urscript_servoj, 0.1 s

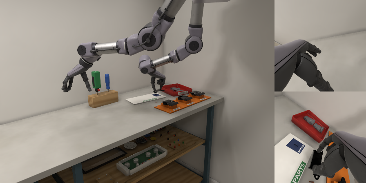R joints -3 8 73 -17 -98 140, 262 -423 883, -1 -1 -100, -77 -64 2, 23, tips 15 21 124, 23 73 126, 5 45 63, -12 43 56, -28 40 52. L joints 29 -15 55 160 49 -169, 622 5 996, 0 0 -100, -100 0 0, 96, tips 15 12 123, 26 -105 124, 5 -106 125, -16 -106 122, -40 -102 103. Torso joints 788. Base. Camera 114 1005 1298, 19 -94 -29, -98 -19 -3
servoj([-0.0602, 0.1330, 1.2705, -0.2911, -1.7189, 2.4522]) # right
rq_move(194) # right
set_thumb([0.015, 0.021, 0.124]) # right
set_index([0.023, 0.073, 0.126]) # right
set_middle([0.005, 0.045, 0.063]) # right
set_ring([-0.012, 0.043, 0.056]) # right
set_little([-0.028, 0.040, 0.052]) # right
servoj([0.5069, -0.2620, 0.9609, 2.7934, 0.8492, -2.9428]) # left
rq_move(0) # left
set_thumb([0.015, 0.012, 0.123]) # left
set_index([0.026, -0.105, 0.124]) # left
set_middle([0.005, -0.106, 0.125]) # left
set_ring([-0.016, -0.106, 0.122]) # left
set_little([-0.040, -0.102, 0.103]) # left
set_torso([0.788])
set_base([0.000, 0.000, 0.0000])

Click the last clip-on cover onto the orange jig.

servoj([-0.2189, 0.1151, 1.4157, -0.3208, -1.7201, 2.4755]) # right
rq_move(235) # right
set_thumb([0.016, 0.031, 0.122]) # right
set_index([0.022, 0.063, 0.124]) # right
set_middle([0.005, 0.044, 0.063]) # right
set_little([-0.027, 0.040, 0.052]) # right
servoj([0.5049, -0.2624, 0.9633, 2.7921, 0.8486, -2.9428]) # left
set_base([0.000, 0.000, 0.0001])
